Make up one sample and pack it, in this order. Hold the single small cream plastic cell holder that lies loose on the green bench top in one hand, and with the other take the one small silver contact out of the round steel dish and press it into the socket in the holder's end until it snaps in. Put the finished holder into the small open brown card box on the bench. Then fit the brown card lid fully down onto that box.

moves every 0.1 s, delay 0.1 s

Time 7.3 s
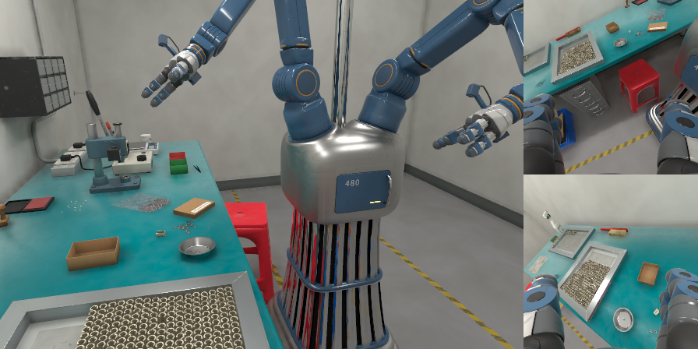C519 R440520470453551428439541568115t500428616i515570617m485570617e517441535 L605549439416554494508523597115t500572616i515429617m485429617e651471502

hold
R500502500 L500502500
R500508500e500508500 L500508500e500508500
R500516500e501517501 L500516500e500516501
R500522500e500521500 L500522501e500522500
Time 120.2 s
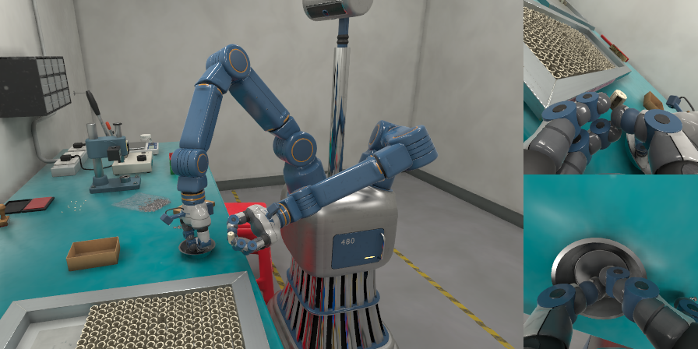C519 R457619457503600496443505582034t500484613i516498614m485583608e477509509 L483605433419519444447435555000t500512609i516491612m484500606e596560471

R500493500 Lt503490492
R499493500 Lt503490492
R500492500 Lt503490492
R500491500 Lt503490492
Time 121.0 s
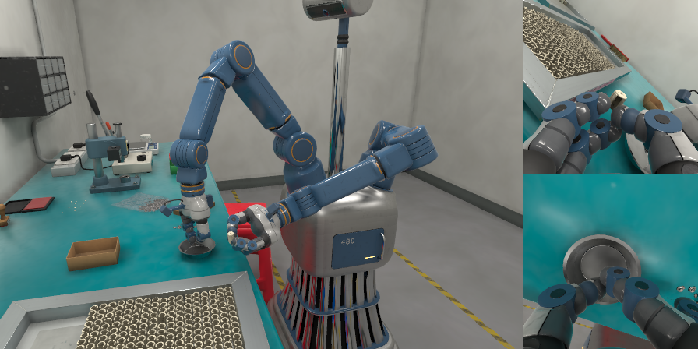C519 R457614456503600496443505582034t500484613i516498614m485583608e479507510 L483604433419519444447435555000t500512609i516491612m484501606e596560471

Lt503490492
R500495500 Lt503490492
R501487499 Lt503490492
R501477499 Lt503490492
R502470498 Lt503490492
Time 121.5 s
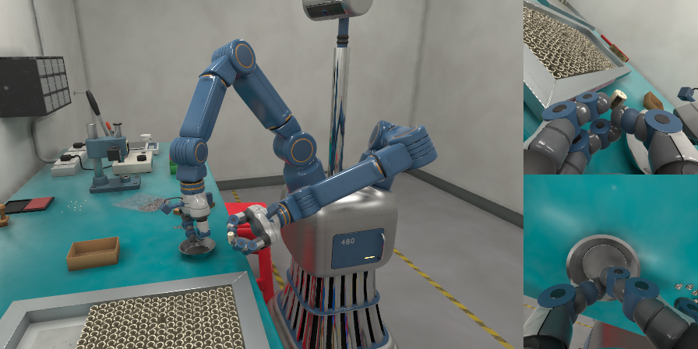C519 R457610456503600496443505582034t500484613i516498614m485583608e483504511 L483604433419519444447435555000t500512609i516491612m484501606e596560471

R502465498 Lt503490492
R502461497 Lt503490492
R505460494 Lt503490492
R510462491 Lt503490492
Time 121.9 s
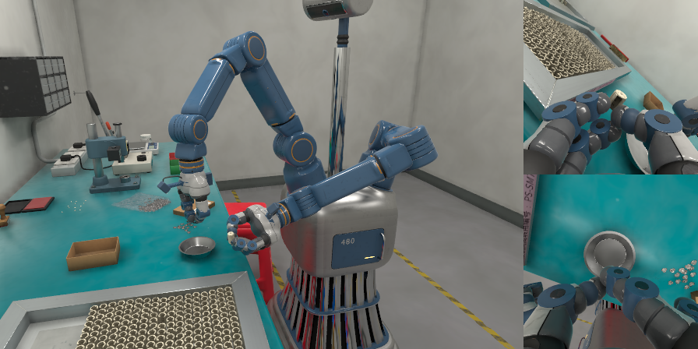C519 R458596455503600496443505582034t500484613i516498614m485583608e489500514 L483604433419519444447435555000t500512609i516491612m484501606e596560471

R517471485 Lt503490492
R524482479 Lt503490492
R528491475 Lt503490492
R530497473 Lt503490492
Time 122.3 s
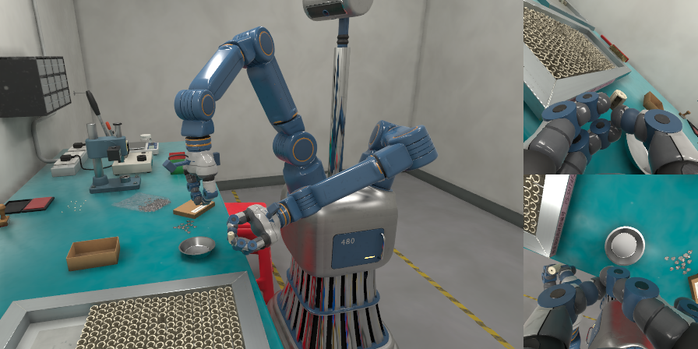C519 R467582447503600496443505582034t500484613i516498614m485583608e493498514 L483604433419519444447435555000t500512609i516491612m484501606e596560471

R529502475 Lt503490492
R526505478e487509489 Lt503490492
R520508484 Lt503490493
R512512490 Lt503490493
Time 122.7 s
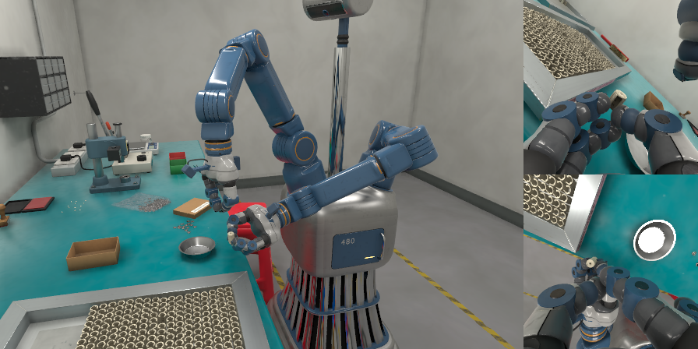C519 R479584436503600496443505582034t500484613i516498614m485583608e488502509 L483604433419519444447435555000t500512609i516491612m484501606e596560471

R508512494 Lt503490492
R505511498 Lt503490492
R502507500 Lt503490492
R501502500 Lt503490492
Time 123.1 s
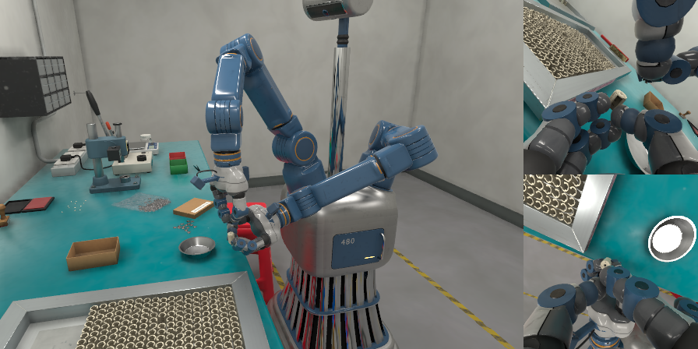C519 R482589434503600496443505582034t500484613i516498614m485583608e486504507 L483604433419519444447435555000t500512609i516491612m484500606e596560471

Lt503490492
Lt503490492
Lt503490492
L500500500498497500500t503490492
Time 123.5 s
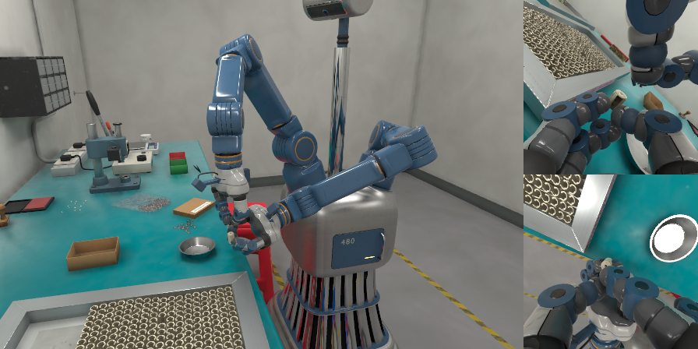C519 R482589434503600496443505582034t500484613i516498614m485583608e486504507 L483604433419519444447435555000t500512609i516491612m484500606e596560471

L500500501496492501500t503490492
L499500501495490501500t503490492
L498500501495489501500t503490492
L499500501495489501500t503490492
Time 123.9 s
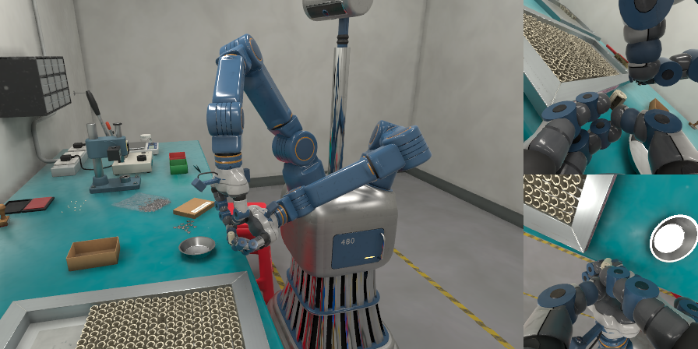C519 R482589434503600496443505582034t500484613i516498614m485583608e486504507 L483605433426515434441438552000t500512609i516491612m484500606e593560471

L499500501494489501500t503490492
L499500501494489501500t503490492
L499501501495489501500t503490492
L499500500496492501500t503490492
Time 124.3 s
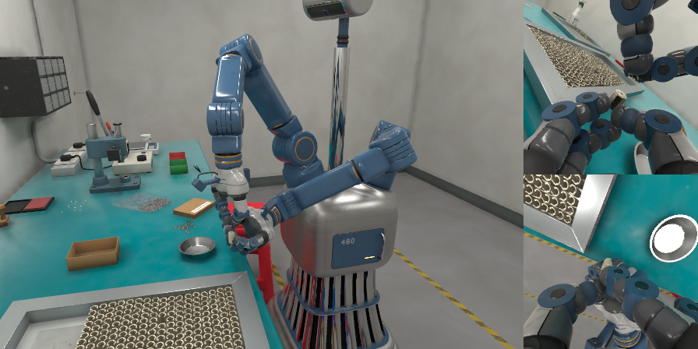C519 R482589434503600496443505582034t500484613i516498614m485583608e486504507 L483605434440507420433441546000t500512609i516491612m484500606e583564474

Lt503490492
Lt503490492
Lt503490492
Lt503490492
R499503500 Lt503490492
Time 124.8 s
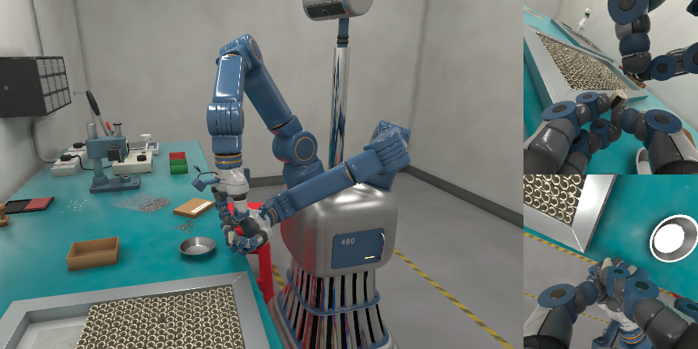C519 R482589434503600496443505582034t500484613i516498614m485583608e486504507 L482605434442505419432442545000t500512609i516491612m484500606e581564474

R499507500 Lt503490492
R499509501 Lt503490492
R499507501 Lt503490492
R500505500 Lt503490492
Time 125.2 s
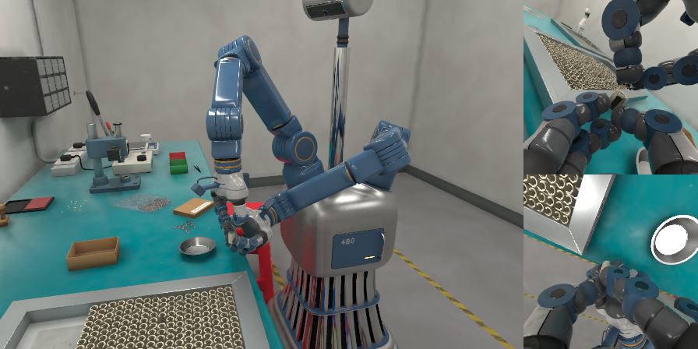C519 R482592434503600496443505582034t500484613i516498614m485583608e485505506 L482605434442505419432442545000t500512609i516491612m484500606e581564474

R500503500 Lt503490492
R500502500 Lt503490492
Lt503490492
Lt503490492
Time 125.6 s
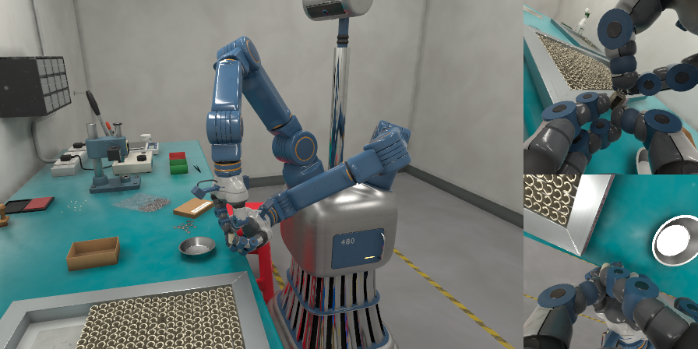C519 R482593434503600496443505582034t500484613i516498614m485583608e484505506 L482605434442505419432442545000t500512609i516491612m484500606e581564474

Lt503490492
Lt503490492
R500500501 Lt503490492
R501501501 Lt503490492
Lt503490492
R500501500 Lt503490492
R500501500 Lt503490492
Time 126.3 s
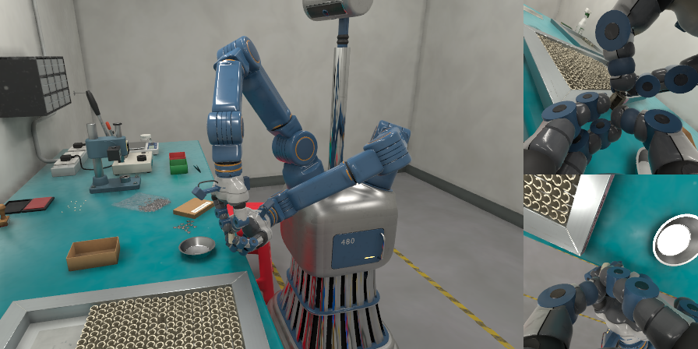C519 R482594434503600496443505582034t500484613i516498614m485583608e484505506 L482605434442505419432442545000t500512609i516491612m484500606e581564474

Lt503490492
Lt503490492
Lt503490492
Ri500503502 Lt502490492
Lt502490492
Ri499503502 Lt502490492
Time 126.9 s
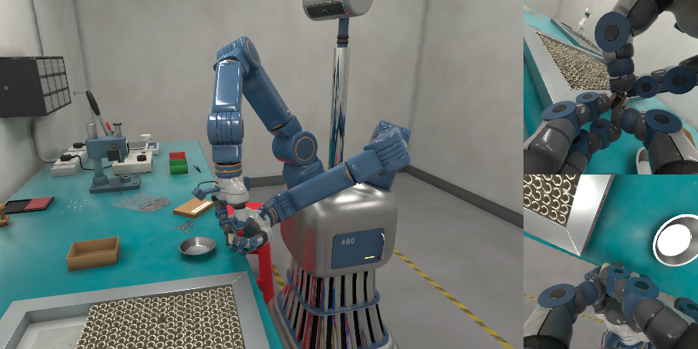C519 R482594434503600496443505582034t500484613i516498614m485583608e484505505 L482605434442505419432442545000t500512609i516491612m484500606e581564474

Ri499504503 Lt502490492
Lt502490492
Ri499503502 Lt502490492
Ri500502501 Lt502490492
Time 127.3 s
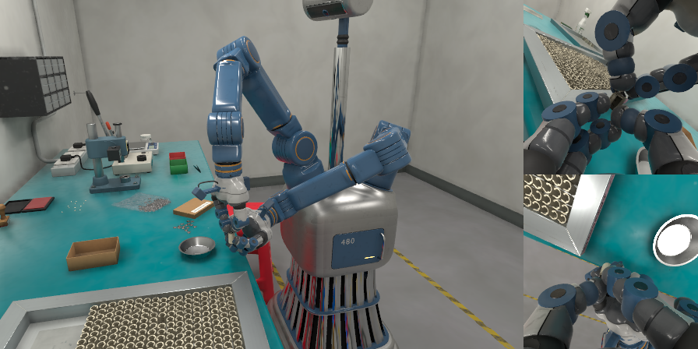C519 R482594434503600496443505582035t500485612i515501616m485583608e484505506 L482605434442505419432442545000t500512609i516491612m484500606e581564474

Lt502490492
Lt502490492
Lt502490492
Lt502490492
Lt502490492
Lt502490492
Lt502490492
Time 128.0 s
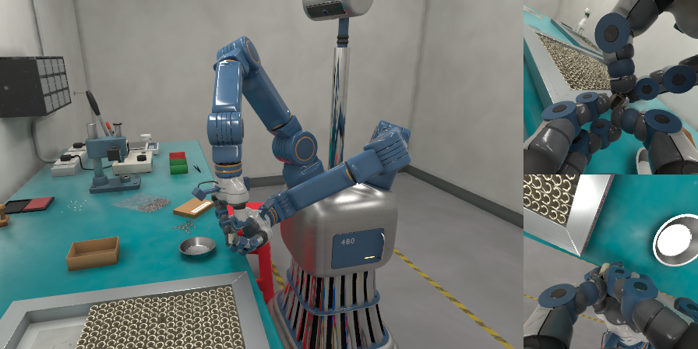C519 R482594434503600496443505582035t500485612i515502616m485583608e484505505 L482605434442505419432442545000t500512609i516491612m484500606e581564474

Lt502490492
R500498500 Lt502490492
R501496499 Lt502490492
R501495499 Lt502490492
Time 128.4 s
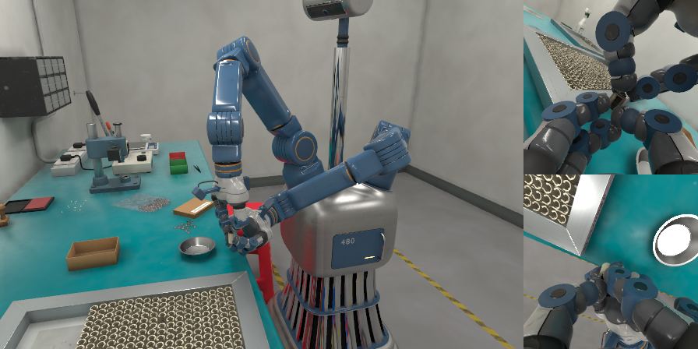C519 R482593434503600496443505582035t500485612i515502616m485583608e485505506 L482605434442505419432442545000t500512609i516491612m484500606e581564474

R502494500 Lt502490492
R504493501 Lt502490492
R503494501 Lt502490492
Lt502490492
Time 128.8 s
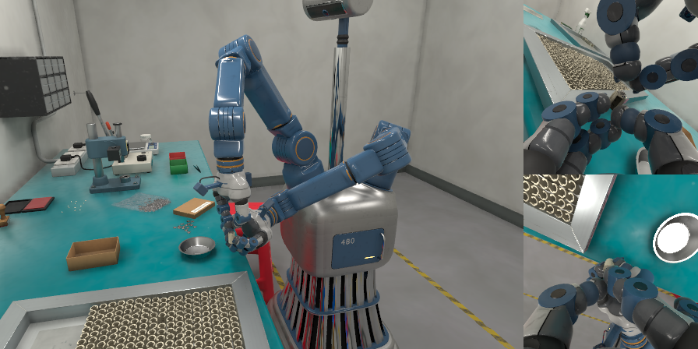C519 R483591434503600496443505582035t500485612i515502616m485583608e486504506 L482605434442505419432442545000t500512609i516491612m484500606e581564474

Lt502490492
R500500500 Lt502490492
Ri501500500 Lt502490492
R502500499i501500500 Lt502490492
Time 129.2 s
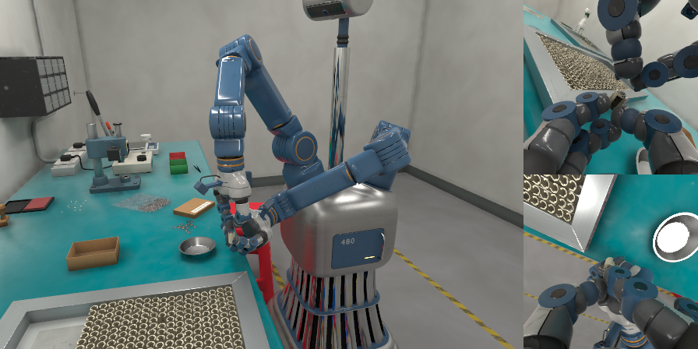C519 R483591434503600496443505582035t500485612i515502616m485583608e486504506 L482605434442505419432442545000t500512609i516491612m484500606e581564474

R504501498i500500499 Lt502490492
R504503498 Lt502490492
R502504499 Lt502490492
R500504500i500503502 Lt502490492
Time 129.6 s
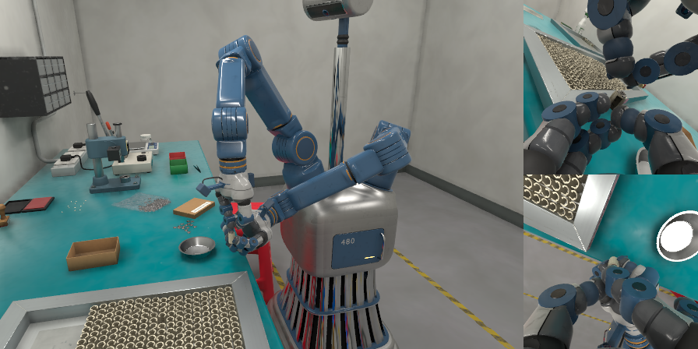C519 R485592433503600496443505582034t500485612i515499615m485583608e485505505 L482605434442505419432442545000t500512609i516491612m484500606e581564474

R500503501 Lt502490492
R500502500i500503502 Lt502490492
R500502500i500501501 Lt502490492
R500502500i500504502 Lt502490492
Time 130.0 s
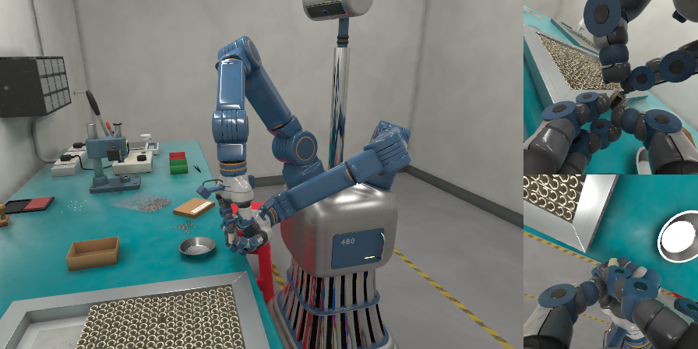C519 R485593433503600496443505582034t500485612i515501616m485583608e485505505 L482605434442505419432442545000t500512609i515490612m484500606e581564474

R500502500i500506503 Lt502490492
R500502500 Lt502490493
R500503501i499506503 Lt502490493i492518483
Lt502490493
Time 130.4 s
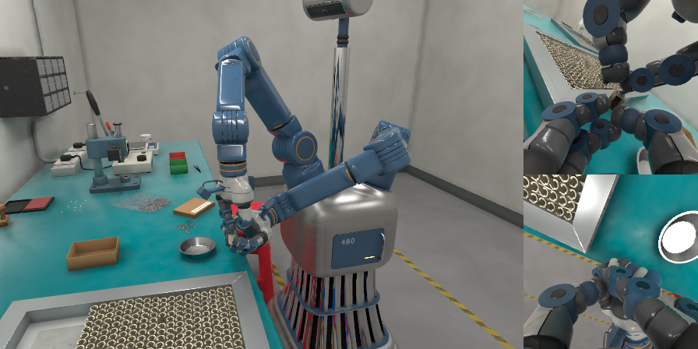C519 R485593433503600496443505582035t500485612i515501616m485583608e485505505 L482605434442505419432442545000t500511609i515490613m484500606e581565474

Lt502490492
Ri500507504 Lt502491492
Lt502491492
Lt502491492
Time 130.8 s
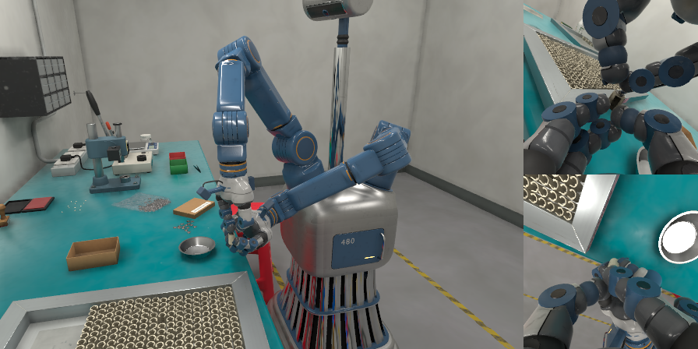C519 R485593433503600496443505582035t500485612i515501616m485583608e485505505 L482605434442505419432442545000t500511609i515490613m484500606e581565474

R500500501i500508504 Lt502490492
R500497501 Lt502490492
R500495501i499508504 Lt502490492
R501494501i499502501 Lt502490492i493518482
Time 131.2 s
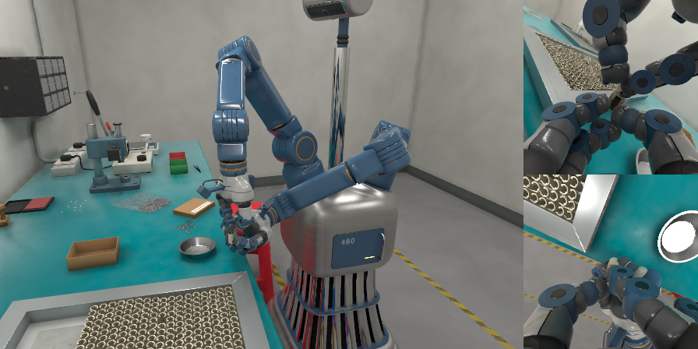C519 R485592433503600496443505582037t500485612i515506619m485583608e485505505 L482605434442505419432442545000t500512609i515490613m484501606e581564474

R503492502i500498499 Lt502490492
R506492503i500495498 Lt502490492
R506494502 Lt502490492
Lt502490492
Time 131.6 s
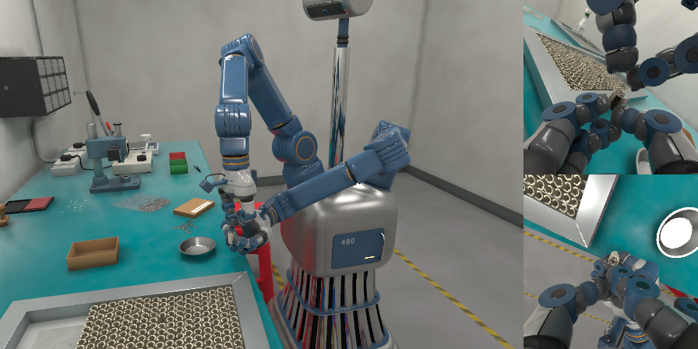C519 R487589434503600496443505582035t500485612i515503617m485583608e487503507 L482605434442505419432442545000t500512609i515490612m484501606e581564474

Lt502490492
Lt502490492
Lt502490492
R497503500 Lt502490492
R492507500 Lt502490492
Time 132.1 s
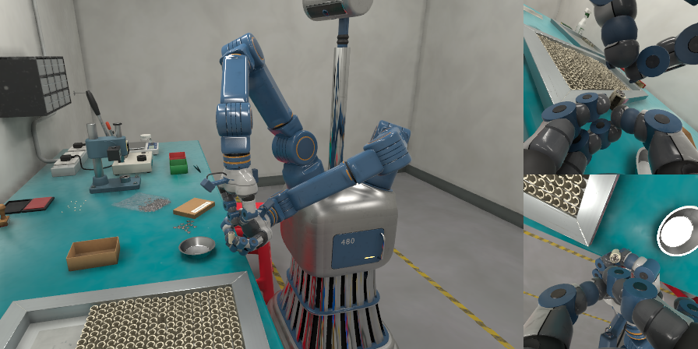C519 R487589434503600496443505582035t500485612i515501616m485583608e487503507 L482605434442505419432442545000t500512609i515490612m484501606e581564474

R492508500 Lt502490492
R496507499 Lt502490492
R499504499 Lt502490492
Lt502490492
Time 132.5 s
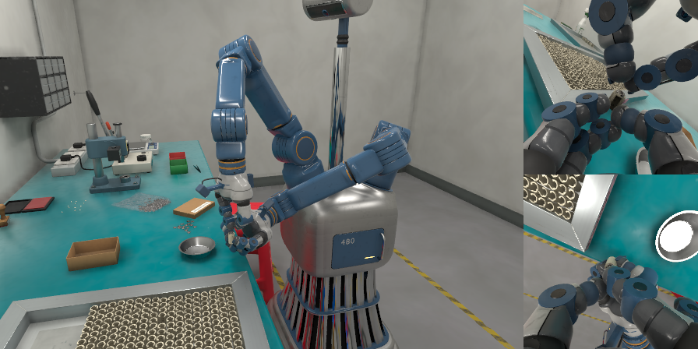C519 R484592434503600496443505582035t500485612i515501616m485583608e486505505 L482605434442505419432442545000t500512609i515490612m484501606e581564474

R500500501 Lt502490492
Lt502490492
Lt502490492
R500500500 Lt502490492
Lt502490493
R500500500 Lt502490493
R500501499 Lt502490492
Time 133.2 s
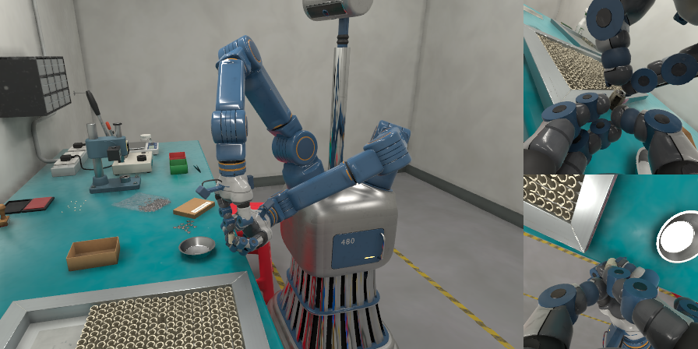C519 R484593434503600496443505582035t500485612i515501616m485583608e485505505 L482605434442505419432442545000t500512609i515490612m484501606e581564474

R501501498 Lt502490492
R502500498 Lt502490492
R502500498i501503501 Lt502490492
Ri501505503 Lt502490492
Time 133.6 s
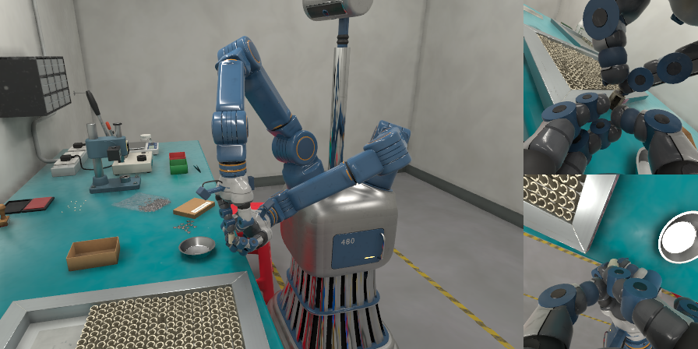C519 R485593433503600496443505582035t500485612i515501616m485583608e485505504 L483605434442505419432442545000t500512609i515490612m484501606e581564474

Ri501506503 Lt502490492
Ri501506503 Lt502490492
Ri501506503 Lt502490492
R501500500i502506503 Lt502490492
